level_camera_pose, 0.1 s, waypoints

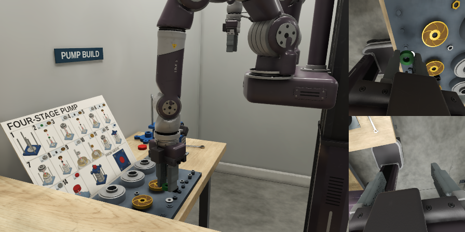R 266 24 1300, -1 100 1, 37 0 93, 94. L -19 374 678, 0 100 0, -74 0 67, 29. Base. Camera 1180, 0 26 97, 100 0 0
R566506575499600501537500593094 L495593420500600500426500567029 B500500500

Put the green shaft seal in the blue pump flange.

R567506575499600500538500593094 L494578438500600500447500585024
